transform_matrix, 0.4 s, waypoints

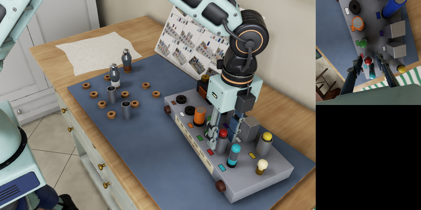R 502 -265 112, 0 0 -100, 98 -21 0, 46. Base. Camera 117 -523 600, 44 61 -66, 81 -59 0
matrix: 0.207 0.978 0.002 0.502 0.978 -0.207 0.000 -0.265 0.001 0.002 -1.000 0.112; gripper: 0.046
base: 0.000 0.000 0.000

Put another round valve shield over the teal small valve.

matrix: 0.207 0.978 0.001 0.502 0.978 -0.207 0.001 -0.264 0.001 0.001 -1.000 0.127
